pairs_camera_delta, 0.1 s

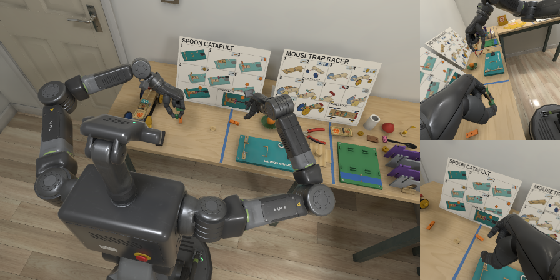R 146 -110 1059, -42 44 80, 20 -81 55, 19, tips 15 23 124, 15 71 126, 6 43 74, -10 41 66, -22 40 59. L -134 -100 1071, 5 83 56, -100 8 -3, 2, tips 16 -36 123, 16 -60 124, 7 -45 62, -10 -43 56, -22 -42 51. Base. Camera 1023, 2 -56 -83

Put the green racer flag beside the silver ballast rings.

R: position x=+1 y=+0 z=+0 rotation rx=+0.0 ry=-0.1 rz=+0.1 grip=-1 thumb thumb_x=+0 thumb_y=+0 thumb_z=+0 index index_x=+0 index_y=+0 index_z=+0 middle middle_x=+0 middle_y=+0 middle_z=-1 ring ring_x=+0 ring_y=+0 ring_z=+0 little little_x=+0 little_y=+0 little_z=-1 | L: position x=+1 y=+0 z=+0 rotation rx=+0.0 ry=-0.1 rz=+0.1 grip=-2 thumb thumb_x=+1 thumb_y=-9 thumb_z=-3 index index_x=+2 index_y=+9 index_z=-3 middle middle_x=+0 middle_y=+1 middle_z=+1 ring ring_x=+0 ring_y=+1 ring_z=+0 little little_x=+1 little_y=+1 little_z=+0 | base forward=-1 left=+57 turn_left=-0.2
